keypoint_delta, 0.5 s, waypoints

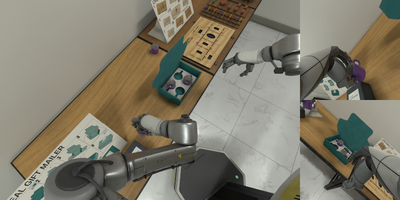R 405 615 422, 0 100 0, -90 0 44, 66, tips 12 10 134, 25 92 136, 6 92 136, -11 43 71. L -58 643 141, -39 91 -14, 80 26 -54, 49, tips 13 -18 134, 26 -82 135, 7 -84 135, -11 -47 60. Base. Camera 1548, -4 91 41, 100 4 0

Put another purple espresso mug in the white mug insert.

R500500500505500498497500502t500499500i500500500m500500500r500500500 L604500645467496537525503553t502470493i499513497m500515496r500500500 B500500500
